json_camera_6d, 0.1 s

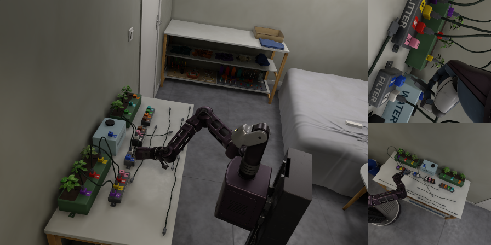R -241 152 1411, -49 -18 85, -87 20 -46, 0, tips 15 27 90, 16 42 91, 5 37 53, -8 36 47, -18 35 43. Base. Camera 1075, 12 -82 -57
{"arm": {"position": [-0.241, 0.152, 1.411], "rotation": [0.087, 0.965, 0.247, -0.867, 0.195, -0.458], "gripper": 0.000, "thumb": [0.015, 0.027, 0.090], "index": [0.016, 0.042, 0.091], "middle": [0.005, 0.037, 0.053], "ring": [-0.008, 0.036, 0.047], "little": [-0.018, 0.035, 0.043]}, "base": [0.000, 0.000, 0.000]}

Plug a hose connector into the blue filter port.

{"arm": {"position": [-0.263, 0.140, 1.415], "rotation": [0.025, 0.926, 0.377, -0.839, 0.225, -0.496], "gripper": 0.000, "thumb": [0.016, 0.037, 0.086], "index": [0.018, 0.033, 0.086], "middle": [0.005, 0.037, 0.053], "ring": [-0.008, 0.035, 0.048], "little": [-0.018, 0.035, 0.043]}, "base": [0.000, 0.000, 0.000]}
